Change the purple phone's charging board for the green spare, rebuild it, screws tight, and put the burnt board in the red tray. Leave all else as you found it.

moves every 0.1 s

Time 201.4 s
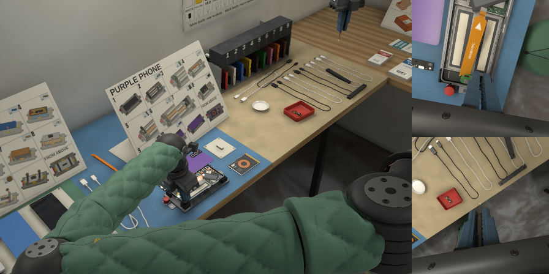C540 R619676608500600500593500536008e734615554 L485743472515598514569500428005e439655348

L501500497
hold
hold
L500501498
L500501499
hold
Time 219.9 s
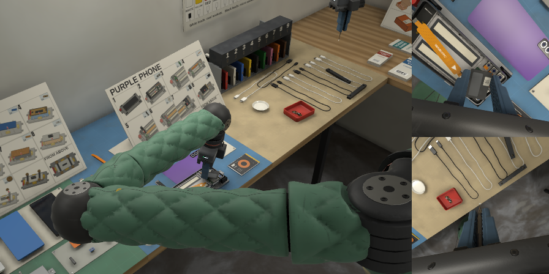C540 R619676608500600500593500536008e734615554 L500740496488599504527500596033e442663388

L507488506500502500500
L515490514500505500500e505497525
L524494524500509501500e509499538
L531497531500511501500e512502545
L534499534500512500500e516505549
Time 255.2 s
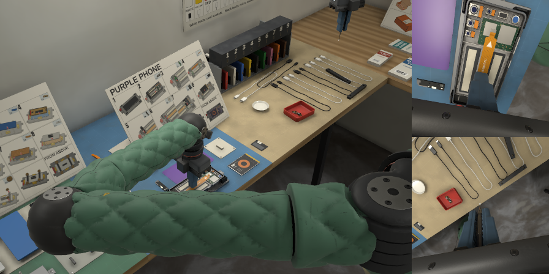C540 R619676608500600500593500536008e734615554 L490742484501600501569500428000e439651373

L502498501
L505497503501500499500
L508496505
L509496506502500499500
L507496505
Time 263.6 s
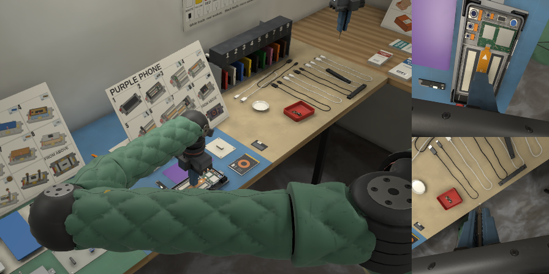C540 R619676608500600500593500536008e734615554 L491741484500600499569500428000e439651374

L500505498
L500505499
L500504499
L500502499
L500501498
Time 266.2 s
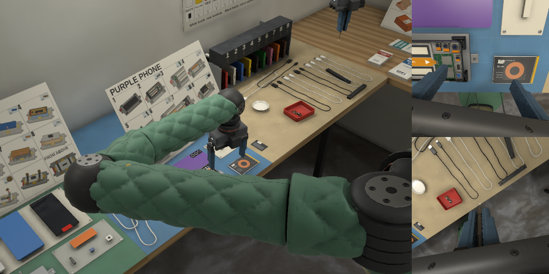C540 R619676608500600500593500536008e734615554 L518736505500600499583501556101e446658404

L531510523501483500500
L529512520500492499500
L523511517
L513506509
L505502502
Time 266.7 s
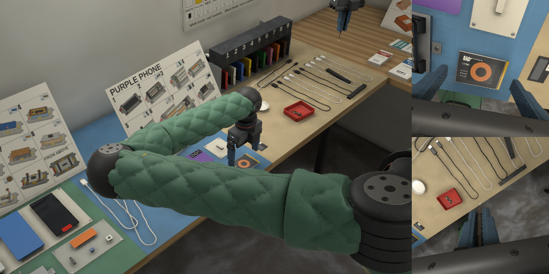C540 R619676608500600500593500536008e734615554 L530742515500600499572500569101e452664418

hold
hold
hold
hold
L500507499500500501496e503504505
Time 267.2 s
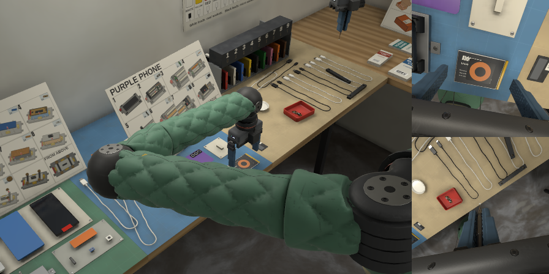C540 R619676608500600500593500536008e734615554 L531742515500600500572500569101e452665418

L500515499e504506506
L500515498501500500500
L499508498
L499506498
L500505499
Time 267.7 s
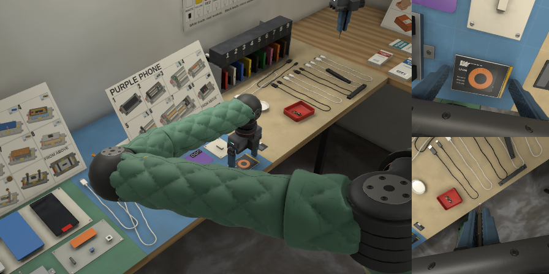C540 R619676608500600500593500536008e734615554 L530748515500600500572500569097e453667418

hold
hold
L500499498500500500497
L500499498500500500497
L500499498500500500497
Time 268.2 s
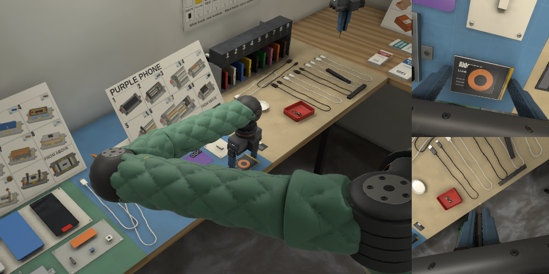C540 R619676608500600500593500536008e734615554 L530749515500600500572500569094e453667418

hold
L500498499500500500497
hold
L500498499500500500497
hold
L500499499500500500497
L500499499500500500497
L500499498500500500497
L500498498500500500497
L500498499500500500497
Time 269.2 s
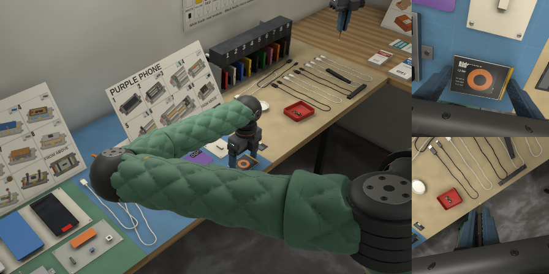C540 R619676608500600500593500536008e734615554 L530749515500600500572500569089e453667418

L500499499500500500497
L500499499500500500497
L500496498501500500497
L500492498
L500485499500500500500
L500478499500500500497
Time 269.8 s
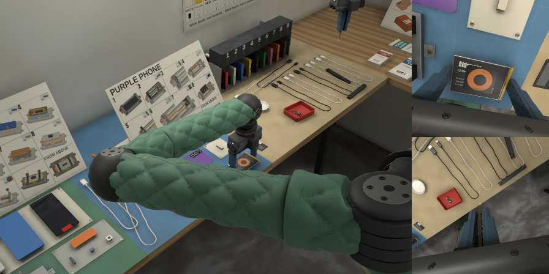C540 R619676608500600500593500536008e734615554 L530746515500600500572500569089e453666418

L496476495500500500497
L487479489500500500497e494489491
L479486483500500500497e491490483
L473493479500500500497e490494477
L471497477500500500497e490496474
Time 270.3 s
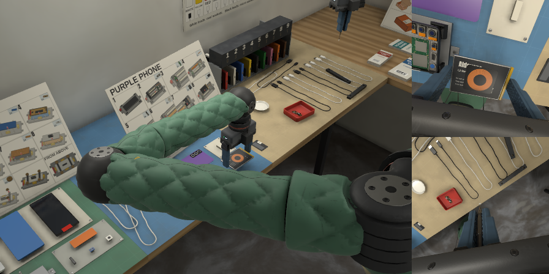C540 R619676608500600500593500536008e734615554 L523738509500600500572500569089e448661409

L470498477500500500497
L471499477500500500497
L469499476500500500497
L470499477500500500497
L470498476500500500497
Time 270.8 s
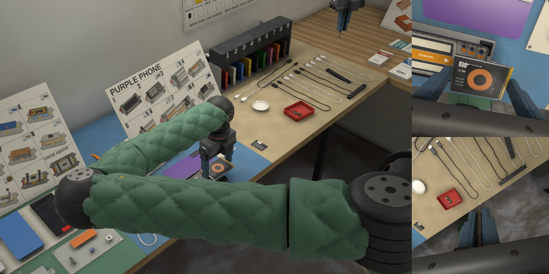C540 R619676608500600500593500536008e735615554 L507738498500600500572500569089e442659391

L471498477500500500497e494494473
L470499477500500500497
L471499478500500500497
L474501479499500500497
L481503484
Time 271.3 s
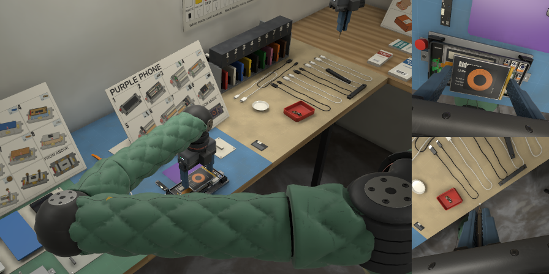C540 R619676608500600500593500536008e735616554 L493739487500600500572500569089e439657375

L489507491
L497507496
hold
L500500499
hold
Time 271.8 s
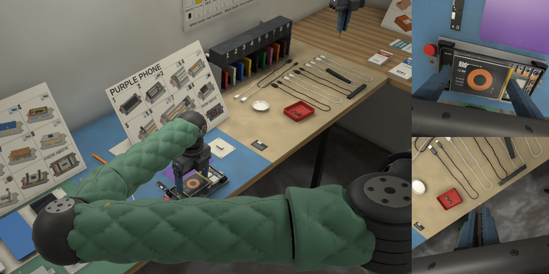C540 R619676608500600500593500536008e734616554 L490741485500600500572500569089e439658372

hold
L500500498
L500502498
L500503498
L500503499
hold
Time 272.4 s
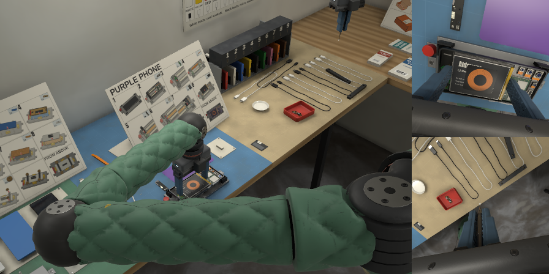C540 R619676608500600500593500536008e734616554 L490743485500600500572500569089e439658372

L501500499501500500497
L500500498500500500497
L500499498500500500497
hold
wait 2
L500500499500500500510
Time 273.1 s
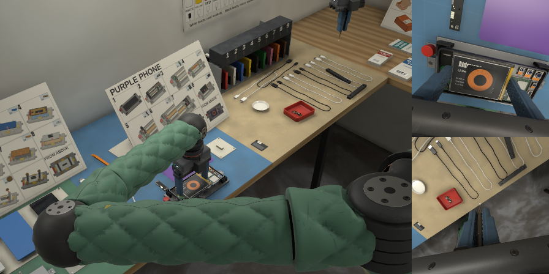C540 R619676608500600500593500536008e734616554 L490743485500600500572500569089e439659372

L500500499500500500509
hold
hold
L500497499
L500494498
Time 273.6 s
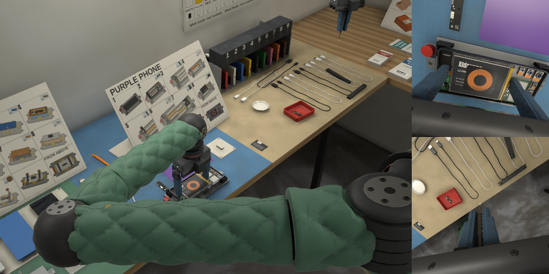C540 R619676608500600500593500536008e734616554 L490743485500600500572500569098e439659372

L501492498e500496505
L501493497
L501494497
hold
hold
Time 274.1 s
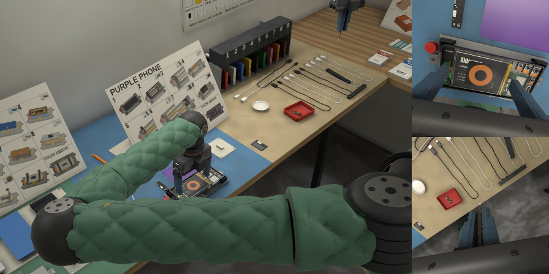C540 R619676608500600500593500536008e734615554 L490740484500600500572500569098e439657372

L500499499501500500460
L500499499501500500460
L500499499500500500460
L500499499500500500460
L500499499500500500460
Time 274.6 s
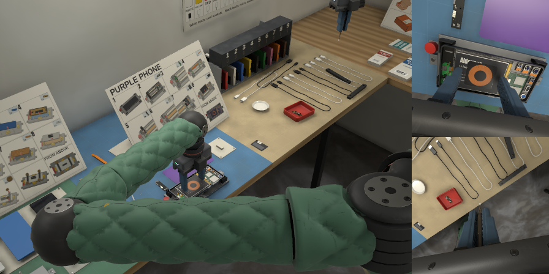C540 R619676608500600500593500536008e734615554 L490741484500600501572500569057e439657372

L500499498500500500460
L500499498500500500481
hold
hold
L500501499
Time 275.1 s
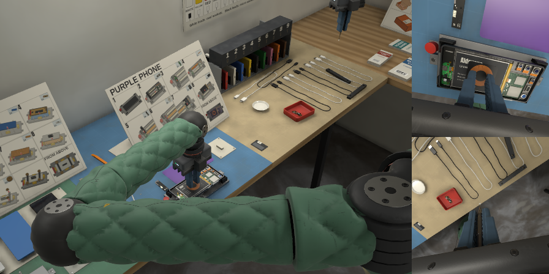C540 R619676608500600500593500536008e734615554 L490741484500600500572500569016e439657371

L500504499
L500505499
L500504499
L500503499
L500505498
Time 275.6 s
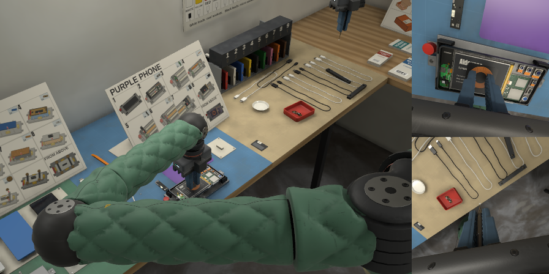C540 R619676608500600500593500536008e734615554 L490742484500600500572500569016e439658372

L500506498
L500508498
hold
hold
L500502499
L500496499500500500514
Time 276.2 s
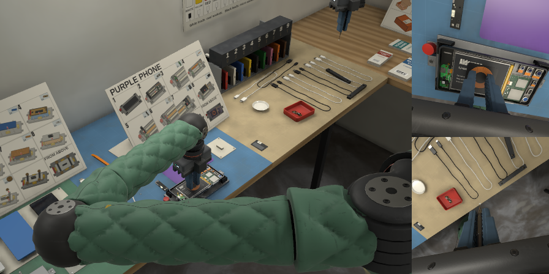C540 R619676608500600500593500536008e734615554 L490742484500600500572500569016e439658372

L497489500
L491483501
L477485505e499490502
L463493510
L453500514
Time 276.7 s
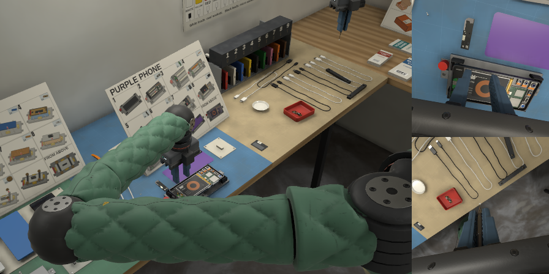C540 R620676608500600500593500536008e735615554 L479738488500600500572500569030e439655371

L451505515
L459509513500501500500
L469510509
L484507504501501501500
L494501500501501501500
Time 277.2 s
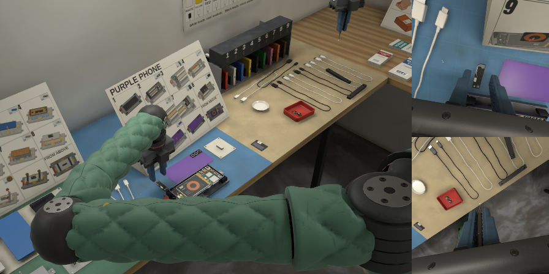C540 R619676608500600500593500536008e735616554 L463742493500600501573500568030e439656372

hold
hold
hold
L500500499
L500504499500500500497e501502509
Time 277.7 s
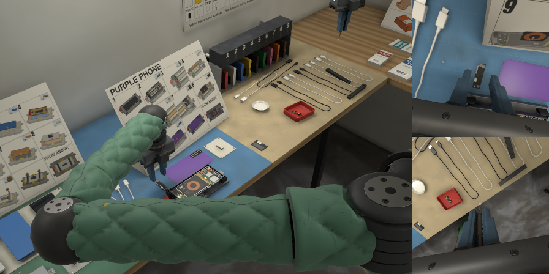C540 R619676608500600500593500536008e735615554 L463742493500600501574500568030e439656372

L500512499500499500497e501504509
L500515499
L501513499500500499497
L501508499
L500506498500500500500
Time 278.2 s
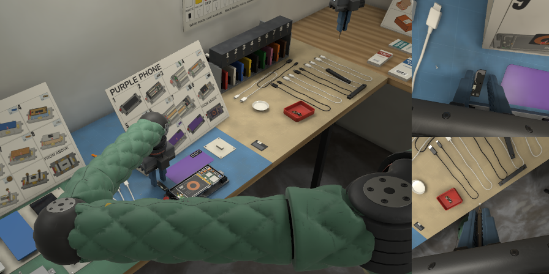C540 R619676608500600500593500536008e735616554 L463748493500600500573500568024e439658373

L500504498
hold
hold
L500500499500500500497
hold
hold
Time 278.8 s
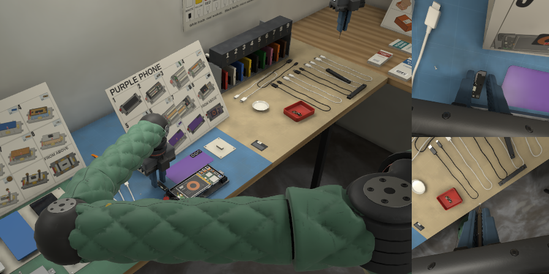C540 R619676608500600500593500536008e735616554 L463749493500600500573500568021e439659373

L500500499500500500497
hold
L500500499500500500497
hold
L500500498500500500497
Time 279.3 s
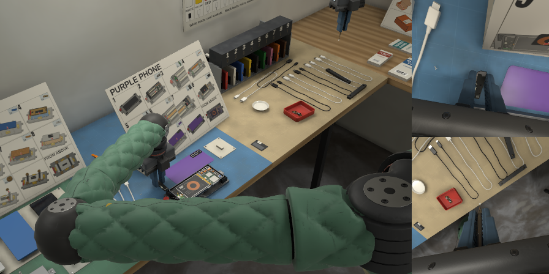C540 R619676608500600500593500536008e734616554 L463749493500600500573500568014e439659374

hold
L500500498500500500497
L500500498500500500497
L500500498500500500497
L500500498500500500497
L500500498500500500497
L500500498500500500497
L500497498500500500497
L500493498500500500497
L500485499501500500497
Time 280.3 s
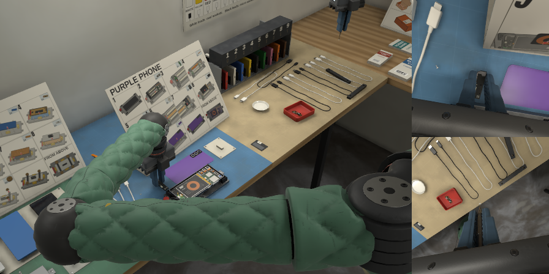C540 R619676608500600500593500536008e735616554 L463748493500600500573500568014e439659373

L500478499501500500497
L503474496500500500497
L508476490501500501497
L514482483502499502497e499493491
L520491477503499502497e499495486
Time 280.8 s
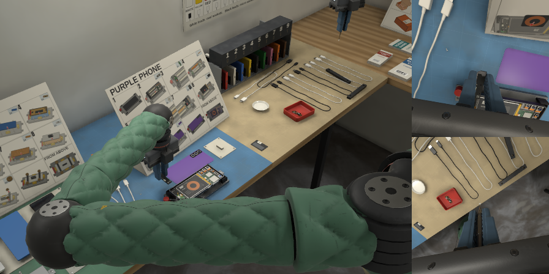C540 R619676608500600500593500536008e735616554 L467738489498600502573500569014e439654368

L523496474503499503497
L523500473503500503497
L520502477503500502497
L512506485502500501497
L505507493500500500497
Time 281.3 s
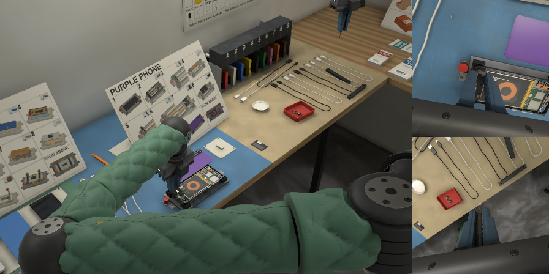C540 R619676608500600500593500536008e734615554 L476739479494600507572500569014e438655359

L502505497500500500497
L500501499500500500497
L500499499500500500497
L500498499500500500497
L500498498500500500497
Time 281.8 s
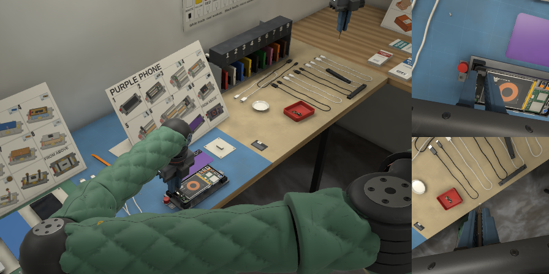C540 R619676608500600500593500536008e734615554 L477740479494600506572500569014e439655359

L500499498500500500497
L500499498500500500497
L500499499500500500497
L499498499500500500497
L500498499500500500497
L500499498500500500497
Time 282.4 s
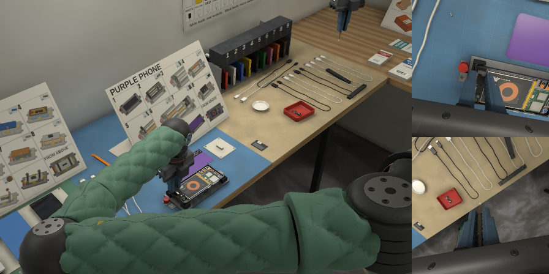C540 R619676608500600500593500536008e734615554 L476740479494600506572500569014e439655359

L500499498501500500497
L500501498501500500497
L500504499500501500497
L500505499500501500497
L500503499500500500497
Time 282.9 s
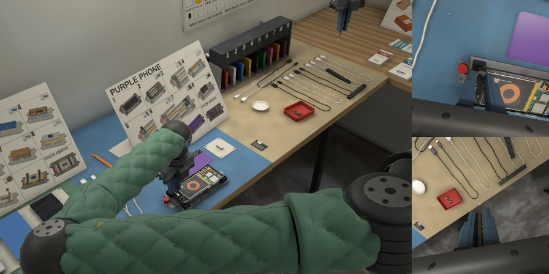C540 R619676608500600500593500536008e734615554 L476742478494600507573500568014e439656359

L500501499500500500497
L500500499500500500505
hold
hold
hold
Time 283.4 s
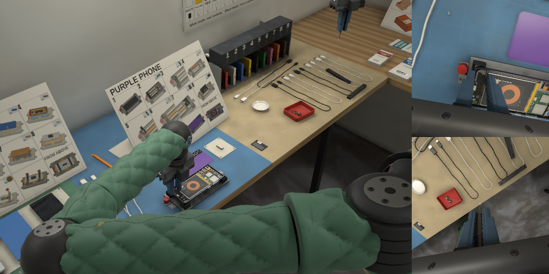C540 R619676608500600500593500536008e734615554 L476742479494600506573500569019e439656359

hold
hold
hold
L500497499498500498500
L501495499497500496500
L501494500496499496500e499496511
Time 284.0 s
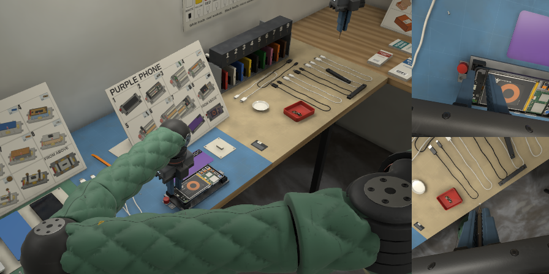C540 R619676608500600500593500536008e734615554 L477741479497600504573500568019e439656360

L501494499496499497500
L501495499498500498500
hold
hold
L500499499
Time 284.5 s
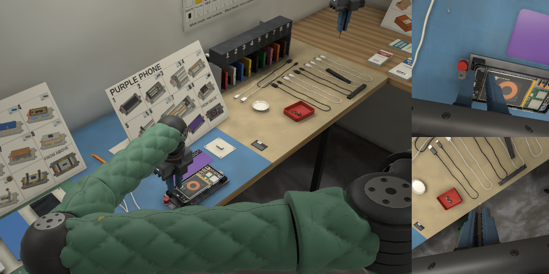C540 R619676608500600500593500536008e734616554 L477740479500600501572500569019e438655361

hold
hold
L500500500
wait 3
L500500499500500500481
L500501501
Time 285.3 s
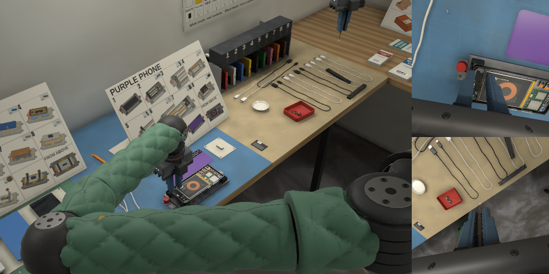C540 R619676608500600500593500536008e734616554 L477740479500600501572500569019e438655362

L501502502
L501502501499500500500
hold
L500499499
L500500499
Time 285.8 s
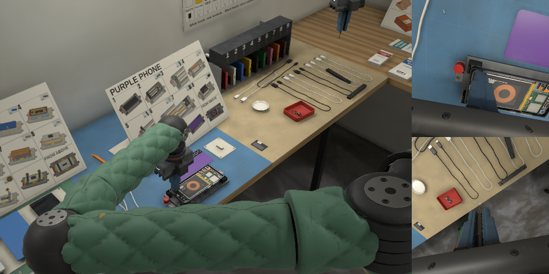C540 R619676608500600500593500536008e734616554 L477741480500600499572500569000e439655363

L500501499
L500502499
L500502499
L500503498
L500503498
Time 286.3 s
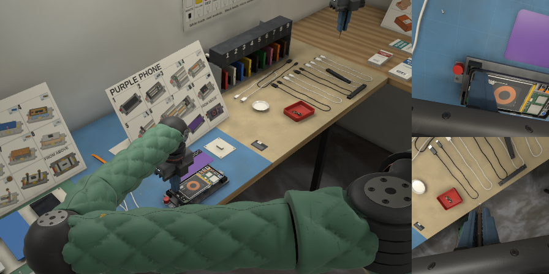C540 R619676608500600500593500536008e734615554 L477742480500600500572500569000e439656364

L500503498
hold
hold
R489501488500489500500 L500492498
R478504477500477500500 L498480497
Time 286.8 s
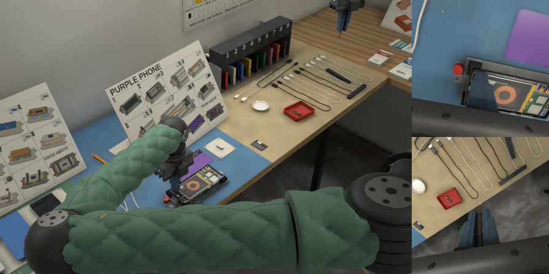C540 R619676608500600500593500537008e734615554 L477742480500600500573500569000e439656364

R469507468501467500500 L493470493
R466507464500463500500e473491512 L487466486e499485486
R464509461500460500500e469490513 L480463477e500482474
R464508462500460501500e466492514 L475464470500500500520e500484467
R464509462500460501500e466494514 L471471463e502488460
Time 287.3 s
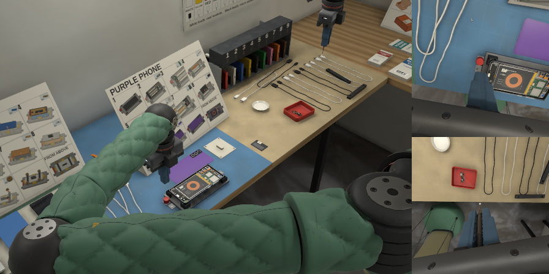C540 R600682590500600500547500588008e723612559 L469725472500600500572500569004e438648351

R464509463500461500500e463494514 L469480458e505492456
R464509463500460500500e460495514 L467487454e508494453
R464509463499460500500e458497514 L468492453e509496454
R464509463499460500500e458496513 L469494453e511497455
R465510464500461501500e456497512 L470494454500500500500e511498458
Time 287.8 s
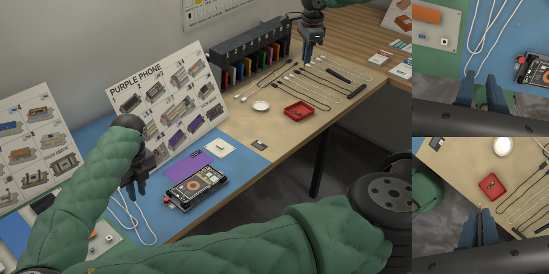C540 R581687571501600500477500597008e706609565 L453719449500600500573500569020e443644324

R465510464500461501500e456499511 L475494461e511498467
R465510464500461501500e453500510 L481495470
R465510464500461500500e450500509 L490497484
R465510465500460500500e450501508
R465510465499460500500e451504507
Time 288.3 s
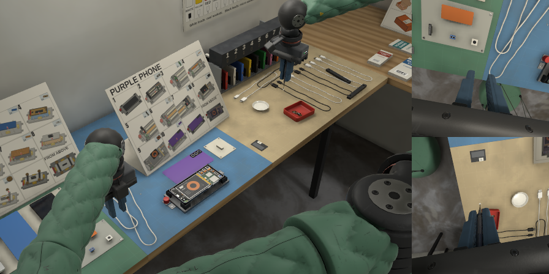C540 R562693552501600501419500558008e684608569 L444718437500600500573500569020e448643311

R466510465499461501500e451505505
R467509464500461501500e449506503
R466508463500460501500e449506502
R466509464500461500500e446509500
R466509465500461500500e446509498
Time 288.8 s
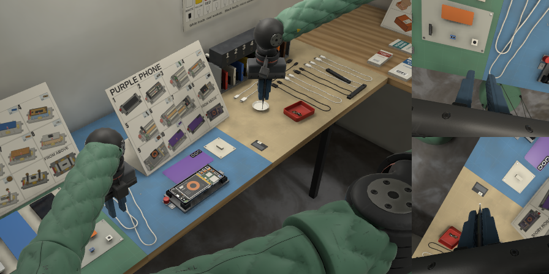C540 R543699534500600500400500491008e660609571 L444718436500600500573500569020e448643311

R465510464500460500500e445510496
R465510464500460501500e446511494
R465510463500460501500e447514493
R466509464500461501500e449512491
R466510464500460500500
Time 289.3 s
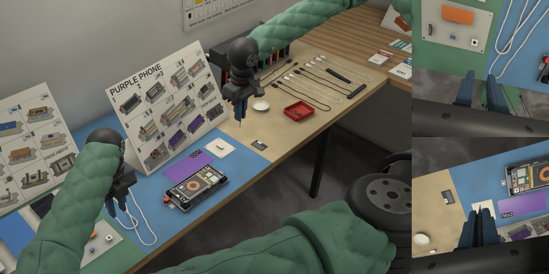C540 R524705515500600500431500428008e634613568 L444718437500600500573500569020e447643311

R466509464500460500500
R465509464500461500500
R466510465500461501500e451515483
R465510464500460501500e450514480
R466510464500461500500
